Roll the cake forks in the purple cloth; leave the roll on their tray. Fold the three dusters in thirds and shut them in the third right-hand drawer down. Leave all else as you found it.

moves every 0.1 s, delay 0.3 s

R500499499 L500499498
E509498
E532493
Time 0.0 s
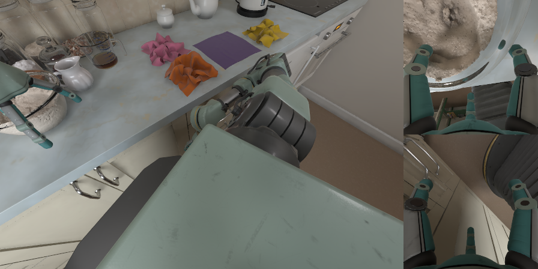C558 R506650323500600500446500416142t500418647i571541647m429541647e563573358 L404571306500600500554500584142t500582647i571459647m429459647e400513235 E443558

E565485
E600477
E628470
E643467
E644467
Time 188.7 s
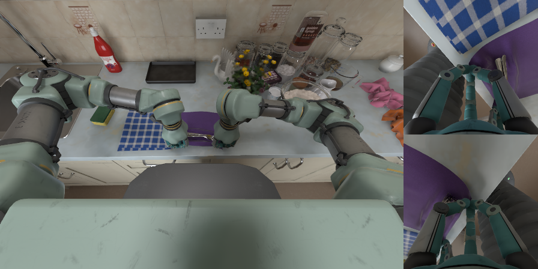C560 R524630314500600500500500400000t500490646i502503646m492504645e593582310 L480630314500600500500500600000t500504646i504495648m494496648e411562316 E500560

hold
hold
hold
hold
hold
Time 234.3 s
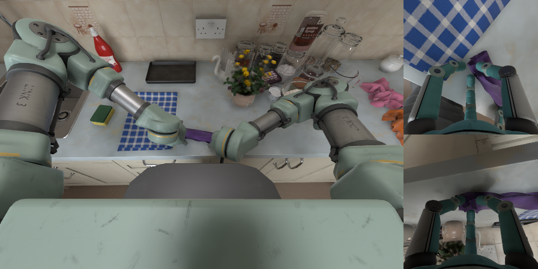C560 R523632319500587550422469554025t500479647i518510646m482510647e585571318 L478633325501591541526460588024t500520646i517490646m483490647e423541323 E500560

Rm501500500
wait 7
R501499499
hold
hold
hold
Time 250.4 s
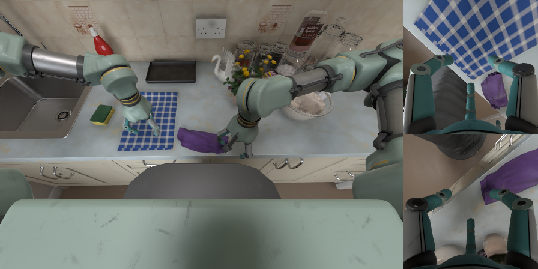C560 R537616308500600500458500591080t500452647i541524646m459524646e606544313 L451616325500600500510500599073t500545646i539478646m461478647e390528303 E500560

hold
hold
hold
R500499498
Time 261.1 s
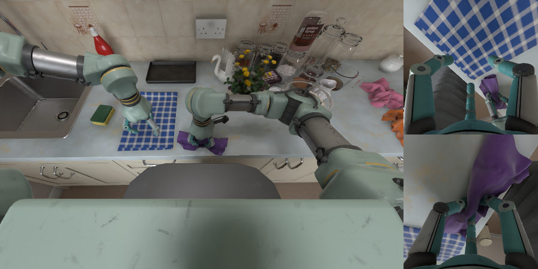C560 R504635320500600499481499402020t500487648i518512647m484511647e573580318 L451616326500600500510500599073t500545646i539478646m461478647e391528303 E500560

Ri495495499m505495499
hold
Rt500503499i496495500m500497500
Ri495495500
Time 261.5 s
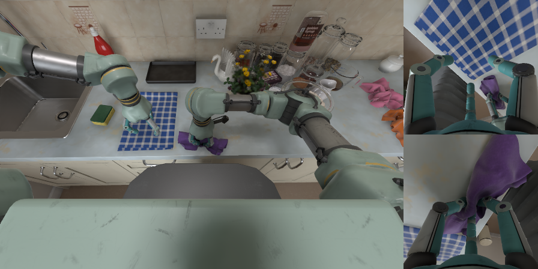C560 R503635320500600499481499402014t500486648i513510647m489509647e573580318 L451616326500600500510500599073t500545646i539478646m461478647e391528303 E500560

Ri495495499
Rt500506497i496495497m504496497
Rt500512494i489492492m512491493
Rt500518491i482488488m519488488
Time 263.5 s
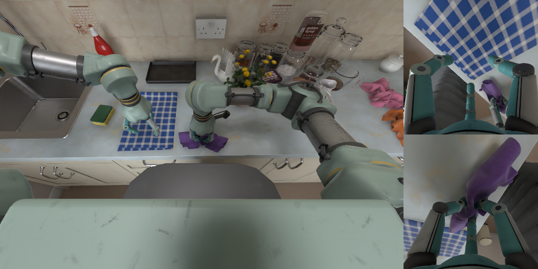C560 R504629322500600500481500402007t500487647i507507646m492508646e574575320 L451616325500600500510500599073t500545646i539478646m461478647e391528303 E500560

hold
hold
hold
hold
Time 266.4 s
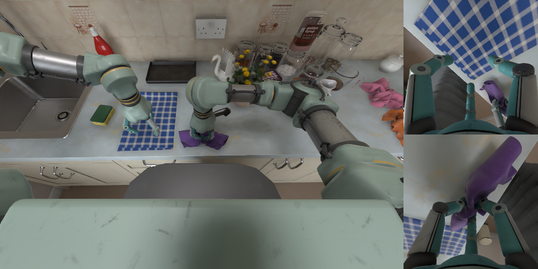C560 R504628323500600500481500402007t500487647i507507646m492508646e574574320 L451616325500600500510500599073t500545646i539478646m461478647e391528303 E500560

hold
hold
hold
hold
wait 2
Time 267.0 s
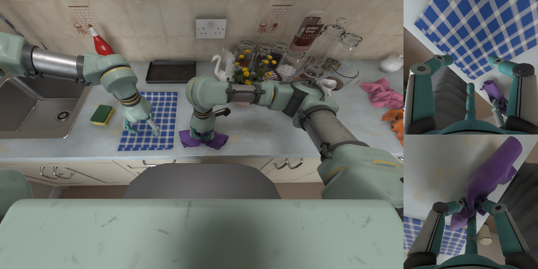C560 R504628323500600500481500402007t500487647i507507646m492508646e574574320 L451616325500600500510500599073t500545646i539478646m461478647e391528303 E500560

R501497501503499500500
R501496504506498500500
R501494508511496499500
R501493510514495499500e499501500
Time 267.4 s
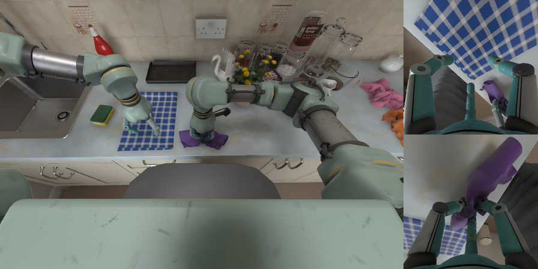C560 R504628323500600500482501402007t500487647i507507646m492508646e574574320 L451616325500600500510500599073t500545646i539478646m461478647e391528303 E500560

R501492512516494499500e499501500
R501491512516494499500e500503499
R502491512516494499500e500502499
R502492512516494499500e500502499
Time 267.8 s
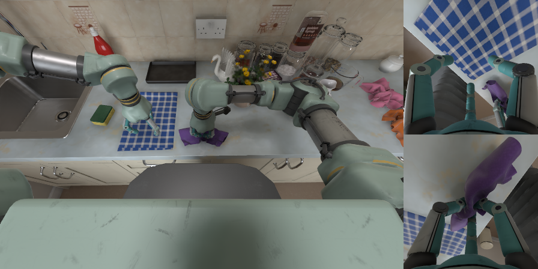C560 R504626326501599513486513402007t500487647i507507646m492508646e574573320 L451616325500600500510500599073t500545646i539478646m461478647e391528303 E500560

R502495512516495499500e500505498
R501497512517497499500
R501498512517499499500
R501498511518500500500
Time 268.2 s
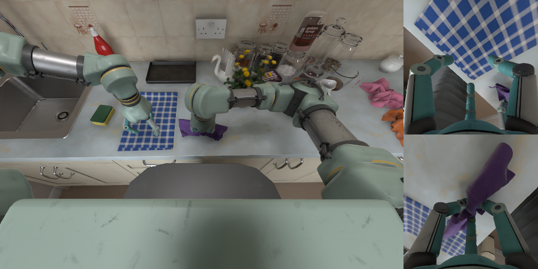C560 R505624332500594534494534406003t500490646i508505645m492506646e574574320 L451617325500600500510500599073t500545646i539478646m461478647e391528303 E500560

R501499511517500500500
R501499511517500500500
R501499512517500500500
R501500512518500499500
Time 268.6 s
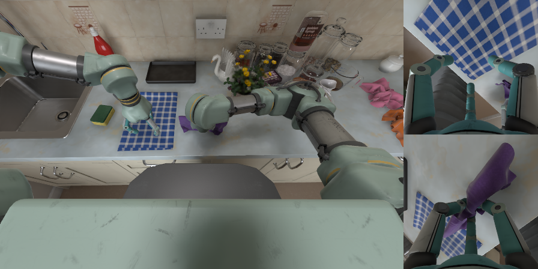C560 R505623337500586550495550414003t500490646i508505645m492506646e573576319 L451616325500600500510500599073t500545646i539478646m461478647e391528303 E500560

R501500512518500500500
R501500512518500500500
R502499512517500500500
R502500512517500499500
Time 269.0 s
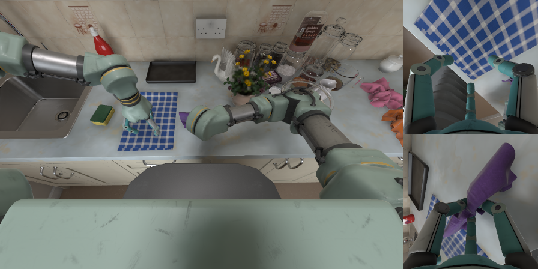C560 R505623342501574567496567426003t500490646i508505645m492506646e572580318 L451616325500600500510500599073t500545646i539478646m461478647e391528303 E500560

R501502511516500499500
R501506510515500500500
R501507508512500500500
R501507505509500500500
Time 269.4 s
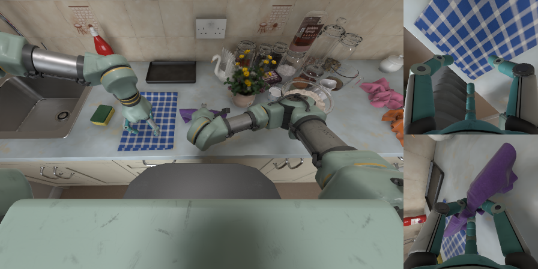C560 R505624347501557582496582443003t500490646i508505645m492506646e572584316 L451616325500600500510500599073t500545646i539478646m461478647e391528303 E500560

R501504502
hold
hold
hold
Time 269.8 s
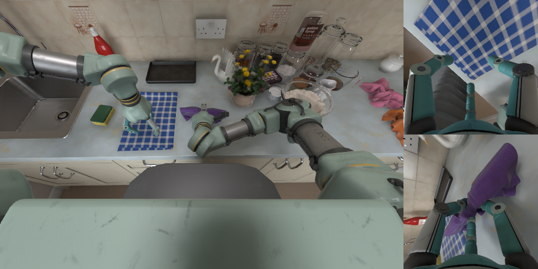C560 R505626350501547588496588453003t500490646i508505645m492506646e571587315 L451616325500600500510500599073t500545646i539478646m461478647e391528303 E500560

hold
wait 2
R501499498
R501500497
R501501495
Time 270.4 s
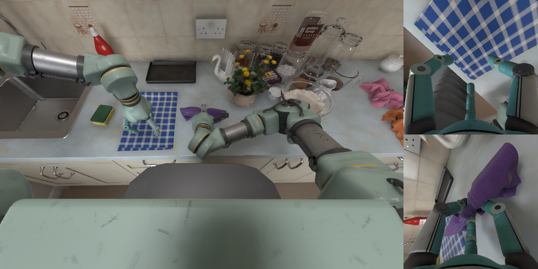C560 R505626350501547588496588453003t500490646i508505645m492506646e571587315 L451616325500600500510500599073t500545646i539478646m461478647e391528303 E500560

R501502494
R500502493499500501500
R500502493
R501502493499500500500
R501502493499500500500
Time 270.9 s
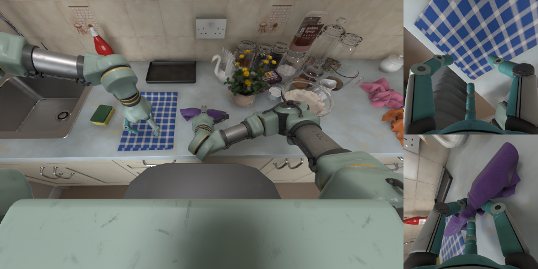C560 R505627349501547588496588453003t500490646i508505645m492506646e571588314 L451616325500600500510500599073t500545646i539478646m461478647e391528303 E500560

R501502493
R501502493499500500500
R501503493499500500500
R501503493
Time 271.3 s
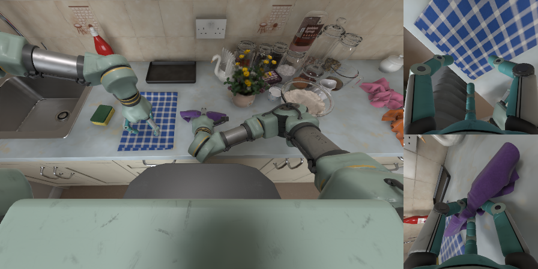C560 R505629347501548587496587452003t500490646i508505645m492506646e571590313 L451616325500600500510500599073t500545646i539478646m461478647e391528303 E500560

R501502493499500500500
R501502492499500500500
R501501492498500500500
R501501491
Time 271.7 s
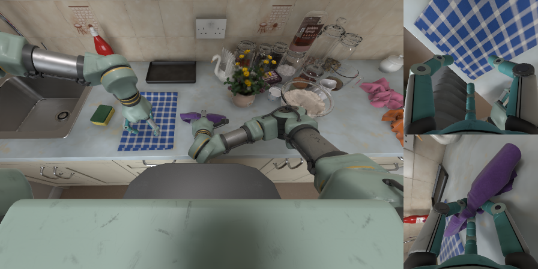C560 R505630345501550587496587451003t500490646i508505645m492506646e571591312 L451616325500600500510500599073t500545646i539478646m461478647e391528303 E500560

R501499492498500500500
R500499492498500500500
R500499492498500500500
R500500491498500500500
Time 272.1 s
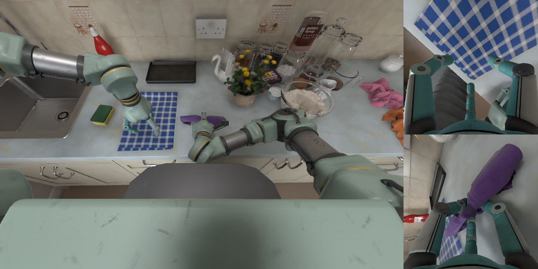C560 R505631342501551586496586449003t500490646i508505645m492506646e571593311 L451616325500600500510500599073t500545646i539478646m461478647e391528303 E500560

R501500491498500500500
R501499492498500500500
R501499492498500500500
R501499493498500500500
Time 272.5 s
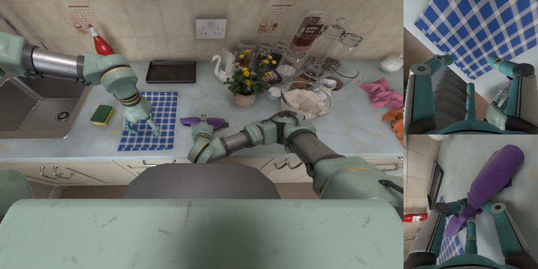C560 R505631340501553584496584447003t500490646i508505645m492506646e571595310 L451616325500600500510500599073t500545646i539478646m461478647e391528303 E500560

R501499494
hold
hold
hold
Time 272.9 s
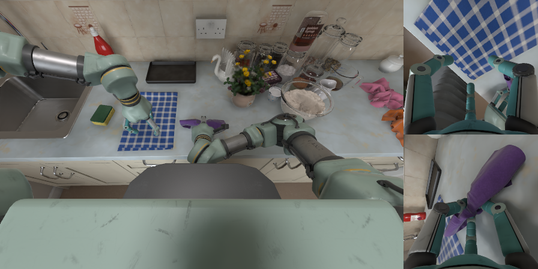C560 R505632338501556583496583445003t500490646i508505645m492506646e571597309 L451616326500600500510500599073t500545646i539478646m461478647e391528303 E500560

hold
hold
hold
hold
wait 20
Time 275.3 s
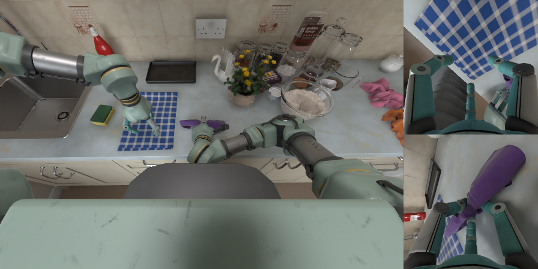C560 R505632338501556583496583444003t500490646i508505645m492506646e571597309 L451616326500600500510500599073t500545646i539478646m461478647e391528303 E500560

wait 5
R501499498499501501500
R501499497498501501500
R501500496496500500500
R501500494494500500500
R501500493493500500500
R501500492492500500500
R501500493491500500500
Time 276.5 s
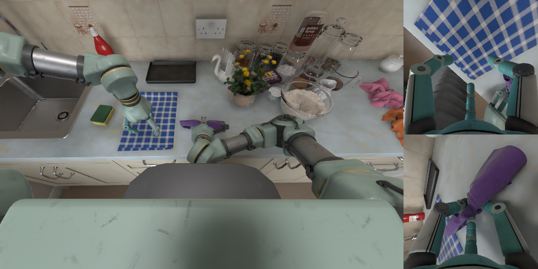C560 R505632337501559581496581441003t500490646i508505645m492506646e571597308 L451616326500600500510500599073t500545646i539478646m461478647e391528303 E500560

R501500493490501500500
R500500493488501501500e501492506
R500500492486500501500
R500499493485500501500
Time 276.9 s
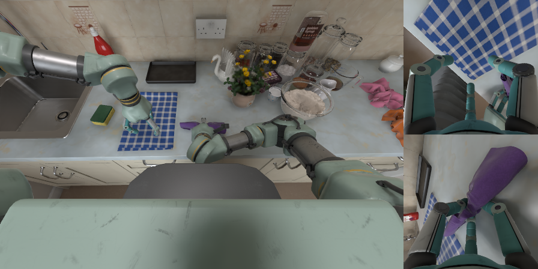C560 R505633334501568573495573432003t500490646i508505645m492506646e572597308 L451616326500600500510500599073t500545646i539478646m461478647e391528303 E500560

R501498493484500500500
R501498493484500500500
R501498493484500500500
R501499493484500500500
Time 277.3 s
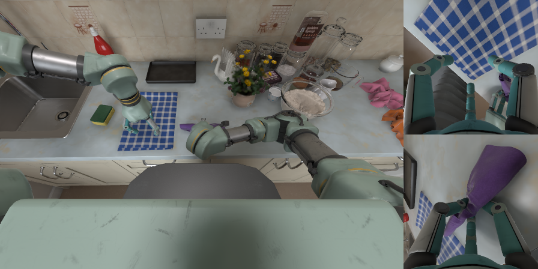C560 R505634332501579561495561421003t500490646i508505645m492506646e572593311 L451616326500600500510500599073t500545646i539478646m461478647e391528303 E500560

R501499493484500500500
R501499494484500500500
R501500494484500501500
R501499494484500501500
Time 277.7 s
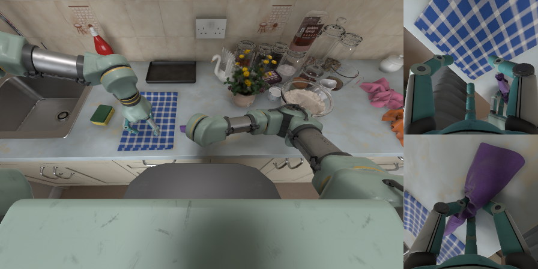C560 R505634330501590543495543410003t500490646i508505645m492506646e573589313 L451616325500600500510500599073t500545646i539478646m461478647e391528303 E500560

R501500494484500501500
R501499494484500500500
R501500494484500500500
R500499494484500500500e499500500
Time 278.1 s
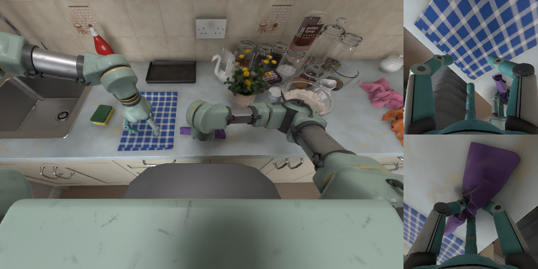C560 R505634328500596527494527404003t500490646i508505645m492506646e574586315 L451616325500600500510500599073t500545646i539478646m461478647e391528303 E500560

R500500494485500500500e498501500
R500500494487500501500
R501500495490500500500
hold
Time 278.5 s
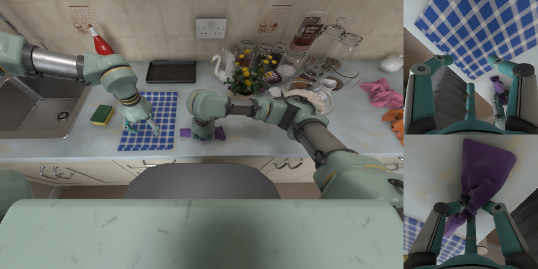C560 R504635325500600508494508401003t500490646i508505645m492506646e574585315 L451616325500600500510500599073t500545646i539478646m461478647e391528303 E500560

hold
hold
hold
hold
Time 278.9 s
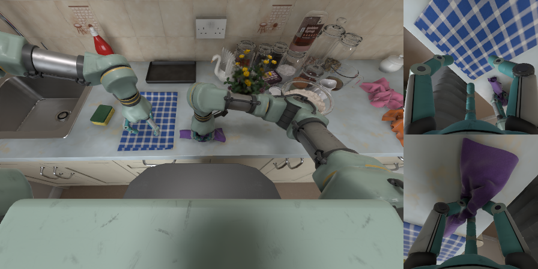C560 R504634324500600499494499400003t500490646i508505645m492506646e573584316 L451616325500600500510500599073t500545646i539478646m461478647e391528303 E500560

R501497499
R501493499
R501488499501499500500
R501485501
R499485506502498501500
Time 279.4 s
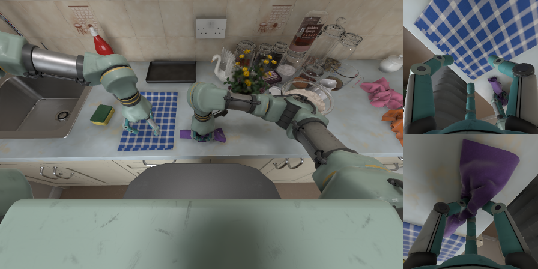C560 R504634324500600499494499400003t500490646i508505645m492506646e573584316 L451616325500600500510500599073t500545646i539478646m461478647e391528303 E500560

R497486511503498500500
R495488514504498500500
R494490515504498500500
R494491515504498500500
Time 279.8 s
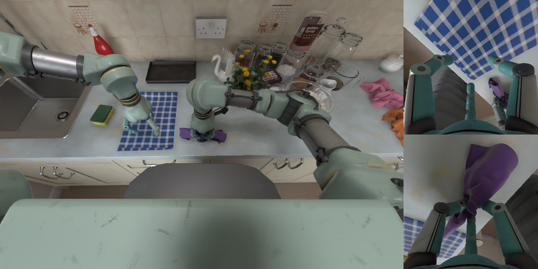C560 R504630326500600501496501400003t500490646i508505645m492506646e573580318 L451616325500600500510500599073t500545646i539478646m461478647e391528303 E500560

R494492515504498500500
R494494515504499500500
R494496516
R494497517503500500500e490505499
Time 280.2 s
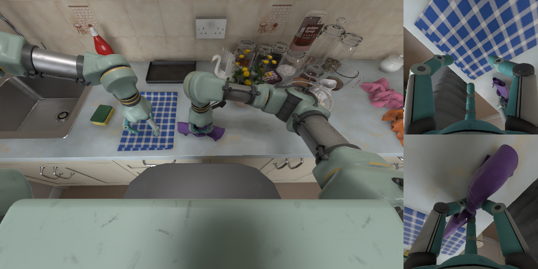C560 R502627332500600506499506400003t500490646i508505645m492506646e570578319 L451616325500600500510500599073t500545646i539478646m461478647e391528303 E500560

R494498517
R494498516503499500500
R494498516
R494498516503500500500
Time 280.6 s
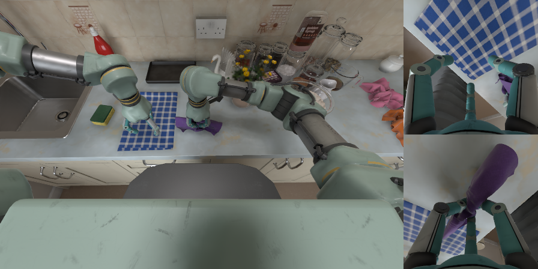C560 R499626338500600509499509400003t500490646i508505645m492506646e567578319 L451616325500600500510500599073t500545646i539478646m461478647e391528303 E500560

R494498517
R493498516503500500500
R494497517
R493497516502499500500
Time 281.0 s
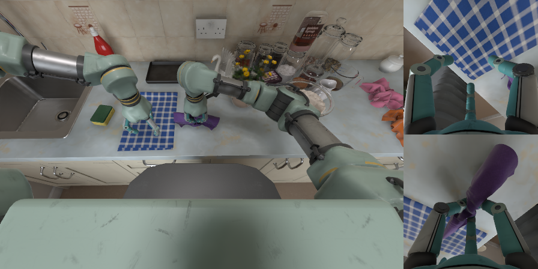C560 R497626343500599511499511401003t500490646i508505645m492506646e563579319 L451616325500600500510500599073t500545646i539478646m461478647e391528303 E500560

R494498517502499500500
R494498516503500501500
R494498516503500501500
R494498516
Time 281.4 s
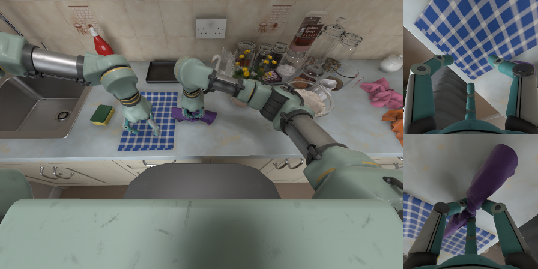C560 R494626351501599513500513401003t500490646i508505645m492506646e559579320 L451616325500600500510500599073t500545646i539478646m461478647e391528303 E500560

R494498516502499500500
R495497514502500500500
R496497510502500500500
hold
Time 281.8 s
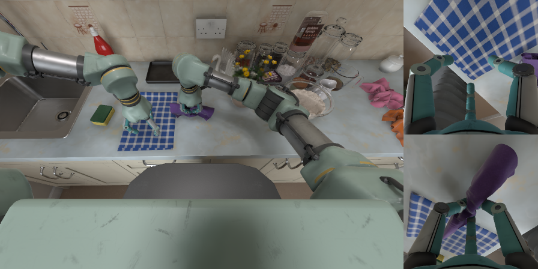C560 R492626356500599515500515401003t500490646i508505645m492506646e555579319 L451616325500600500510500599073t500545646i539478646m461478647e391528303 E500560

R500498501
hold
hold
hold
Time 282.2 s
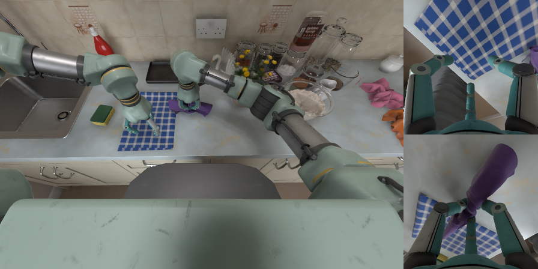C560 R490626360500599517500517401003t500490646i508505645m492506646e553578319 L451616325500600500510500599073t500545646i539478646m461478647e391528303 E500560

hold
hold
R501498498
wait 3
R503498498e498503499
R504498498e500504498 B500501502
R507498498 B501502503
R508498498500501500500 B501503505
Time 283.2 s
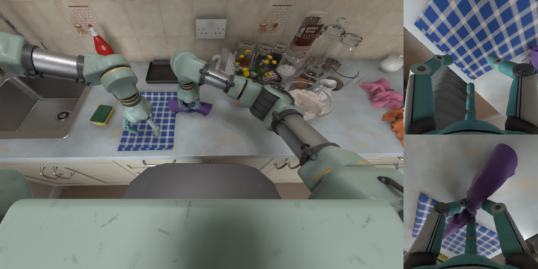C560 R491626360500599517500517401003t500490646i508505645m492506646e553578319 L451616325500600500510500599073t500545646i539478646m461478647e391528303 E500560

R510498498 B501503506
R513498498500502500500 B501504507
R516498497500502500500 B502505508
R519498497500503500500 B502506510
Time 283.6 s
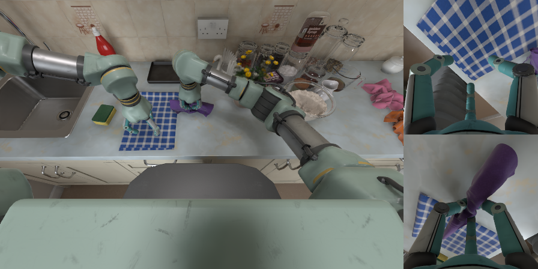C560 R492626359500599517500517401003t500490646i508505645m492506646e555579319 L451617325500600500510500599073t500545646i539478646m461478647e391528303 E500560

R520498497500503500500 B502506511
R522498496500503500500 B503507512
R524498495500503500500 B503508513
R527499495500503500500 B503508515
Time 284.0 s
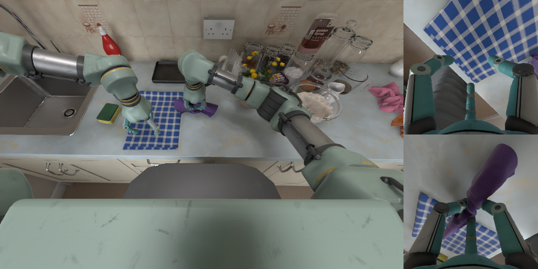C560 R498626359501599517497517402003t500490646i508505645m492506646e561579319 L451617325500600500510500599073t500545646i539478646m461478647e391528303 E500560

R528499495500504500500 B503509516
R530498494500504500500 B503509517
R532498493500504500500 B503510518
R533498492500504499500e528503493 B504511519
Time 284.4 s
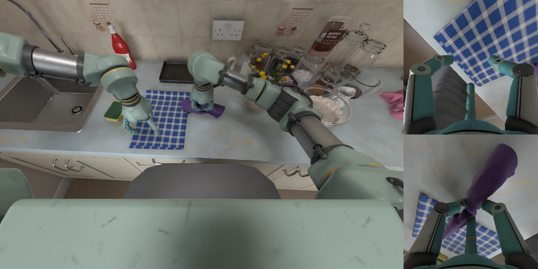C560 R507626358501598517493517402003t500490646i508505645m492506646e569579318 L451617325500600500510500599073t500545646i539478646m461478647e391528303 E500560

R535498491500505499500 B504512520
R536499491500505500500 B504512521
R537499491500505500500 B504512522
R539498489500505500500 B505513522
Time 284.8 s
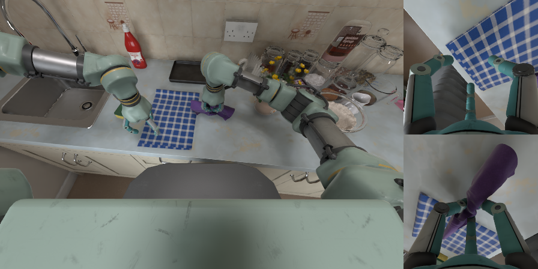C560 R519625355503598517487517402003t500490646i508505645m492506646e580580316 L451616325500600500510500599073t500545646i539478646m461478647e392528304 E500560

R540498489499506500500 B505513523
R541498488499506500500 B505513524
R541498487500506500500e534501482 B504514525
R542498485500506500500 B504514525
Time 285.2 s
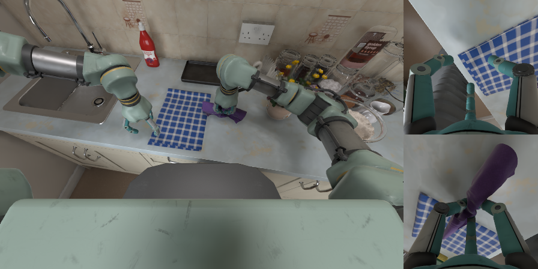C560 R531625353503598517482517403003t500490646i508505645m492506646e592579313 L451616325500600500510500599073t500545646i539478646m461478647e390528303 E500560

R543499483500506500500 B505515525
R543498482500506500500 B506515526
R544499482500506500500 B505515526
R543499482500506499500 B505515527
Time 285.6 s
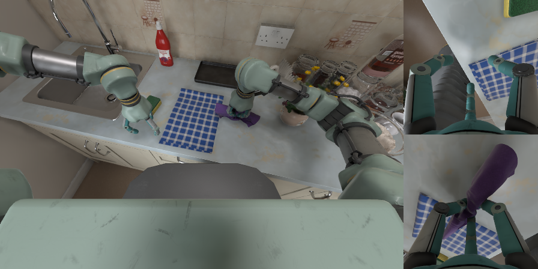C560 R546625348504599517475517405003t500490646i508505645m492506646e604579306 L451616325500600500510500599073t500545646i539478646m461478647e390528303 E500560

R543499480500506499500 B505515527
R543498479500506499500 B505515527
R543498479499506500500e531496468 B505515527
R543498478500507500500 B505516527
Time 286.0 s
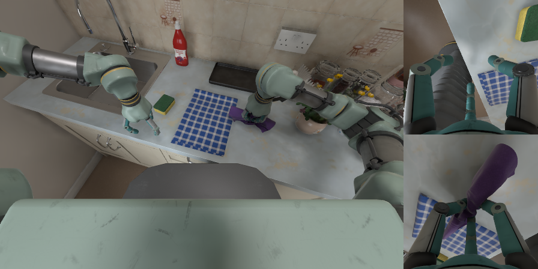C560 R561626342506598516468517407003t500490646i508505645m492506646e617577296 L451617325500600500510500599073t500545646i539478646m461478647e390528303 E500560

R542499476500507500500 B506516527
R541499476500507500500 B505515527
R540498475500506500500 B505515527
R540499475500506500500 B505515526
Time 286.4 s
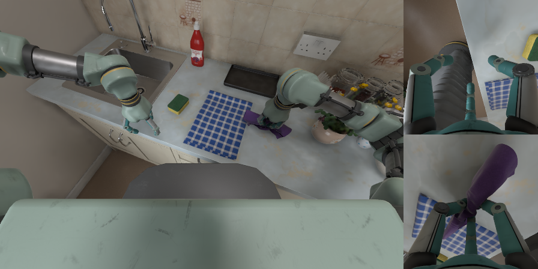C560 R576626335507598516461517410003t500490646i508505645m492506646e628575285 L451617325500600500510500599073t500545646i539478646m461478647e390528303 E500560

R540498474500506500500 B505515526
R538498474500506500500 B505515526
R537498474500506500500 B505515526
R535499473500506500500 B505514525
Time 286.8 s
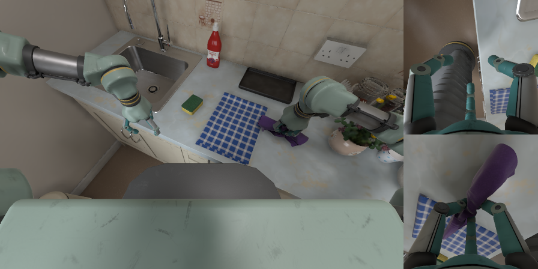C560 R590626327508598515454517413003t500490646i508505645m492506646e638569271 L451617326500600500510500599073t500545646i539478646m461478647e390528303 E500560

R534499474500506500500 B505513524
R533499474500506500500 B505513523
R532498473500505500500 B505513523
R530498474500505500500 B504513522
